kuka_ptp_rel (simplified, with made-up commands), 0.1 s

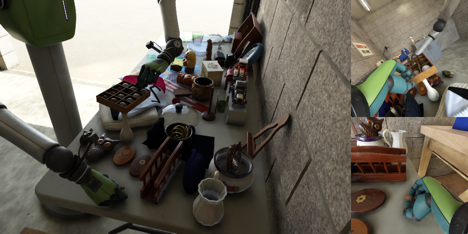R joints 44 31 -57 48 83 -24 14, 697 -241 3, 9 54 -84, 99 -17 0, 8, tips 17 28 106, 18 59 108, 7 43 70, -10 41 62, -22 39 56. L joints 96 33 -135 83 28 43 61, 542 49 206, -6 -55 -83, -16 83 -54, 0, tips 16 -40 124, 25 -55 126, 7 -55 125, -10 -43 55, -22 -42 51. Camera 1095 -555 671, -44 68 -59, 82 57 4

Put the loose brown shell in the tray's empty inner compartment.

R: PTP_REL {A1 0.69, A2 1.96, A3 -0.73, A4 3.44, A5 -2.59, A6 -1.03, A7 4.46}
R: GRIP(6.5)
L: PTP_REL {A1 -0.16, A2 1.14, A3 0.98, A4 1.57, A5 -1.72, A6 -1.46, A7 -0.29}
